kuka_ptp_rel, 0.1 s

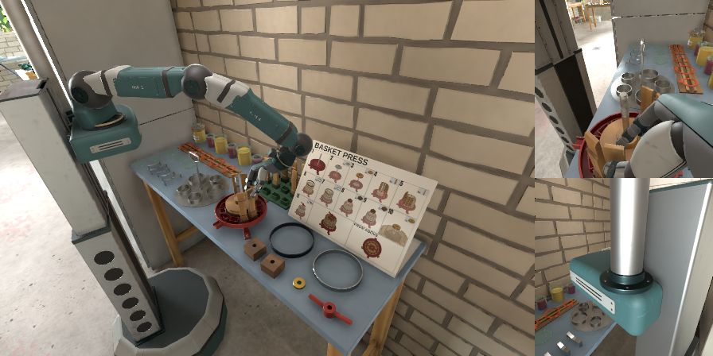R joints 36 82 48 96 -116, 415 -305 977, -64 -20 -74, -13 98 -15, 9, tips 15 30 124, 16 64 126, 7 44 66. Torso joints 848. Base. Camera 125 -1022 1535, 37 75 -55, 87 -49 -7

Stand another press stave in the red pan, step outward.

PTP_REL {A1 0.00, A2 -1.07, A3 1.05, A4 0.01, A5 0.00}
GRIP(10.3)
